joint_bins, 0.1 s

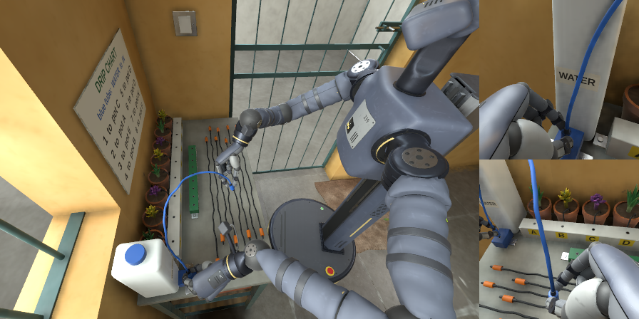R joints 50 2 -52 93 43 -76 67, 498 172 152, -32 56 -76, 95 25 -21, 1, tips 15 36 125, 16 59 126, 7 45 63, -10 43 56, -22 42 50. L joints 72 77 -104 107 7 -50 147, 567 444 65, 58 -21 -79, -50 -85 -14, 1, tips 17 -36 124, 19 -59 126, 7 -45 63, -10 -43 56, -22 -42 51. Torso joints 660. Base. Camera 445 585 751, 5 -66 -75, -99 -14 6

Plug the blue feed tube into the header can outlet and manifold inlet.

128 128 128 128 128 128 128 0 128 128 128 128 128 128 128 128 128 128 128 128 128 128 128 127 128 128 128 127 128 129 0 128 126 127 129 130 127 128 128 128 128 128 128 128 128 128 128 128 128 128
